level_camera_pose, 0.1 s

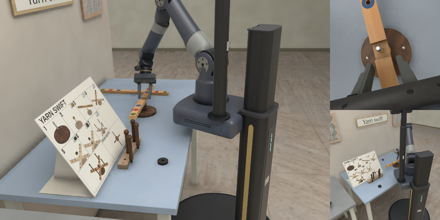R -130 592 1574, -7 89 -45, -99 0 16, 45. Base. Camera 670, -1 39 92, 100 4 0
R468648644493589455401500516045 B500500500

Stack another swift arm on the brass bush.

R468643645492589456401500517075
